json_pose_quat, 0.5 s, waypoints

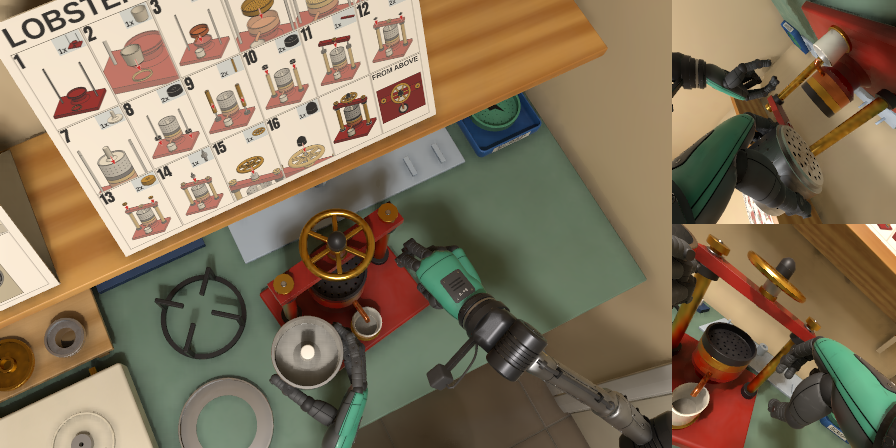R 544 -245 158, 41 1 -91, 91 2 41, 35, tips 15 22 124, 24 72 126, 6 72 126, -10 40 66, -22 39 60. L 520 -39 196, 99 13 9, -13 99 1, 96, tips 16 8 124, 21 -104 125, 3 -102 126, -12 -102 123, -28 -105 101. Base. Camera 384 9 1191, 27 -18 -95, -54 -84 1
{"right": {"position": [0.544, -0.245, 0.158], "rotation": [0.146, 0.682, 0.700, 0.153], "gripper": 0.035, "thumb": [0.015, 0.022, 0.124], "index": [0.024, 0.072, 0.126], "middle": [0.006, 0.072, 0.126], "ring": [-0.010, 0.040, 0.066], "little": [-0.022, 0.039, 0.060]}, "left": {"position": [0.520, -0.039, 0.196], "rotation": [0.736, -0.041, 0.673, 0.053], "gripper": 0.096, "thumb": [0.016, 0.008, 0.124], "index": [0.021, -0.104, 0.125], "middle": [0.003, -0.102, 0.126], "ring": [-0.012, -0.102, 0.123], "little": [-0.028, -0.105, 0.101]}, "base": [0.000, 0.000, 0.000]}

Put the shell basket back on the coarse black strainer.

{"right": {"position": [0.577, -0.334, 0.171], "rotation": [0.152, 0.697, 0.685, 0.146], "gripper": 0.055, "thumb": [0.015, 0.009, 0.124], "index": [0.024, 0.085, 0.126], "middle": [0.006, 0.084, 0.126], "ring": [-0.010, 0.041, 0.066], "little": [-0.021, 0.039, 0.060]}, "left": {"position": [0.510, -0.129, 0.171], "rotation": [0.709, -0.016, 0.705, 0.016], "gripper": 0.081, "thumb": [0.014, -0.032, 0.126], "index": [0.020, -0.085, 0.129], "middle": [0.003, -0.083, 0.126], "ring": [-0.012, -0.094, 0.124]}}
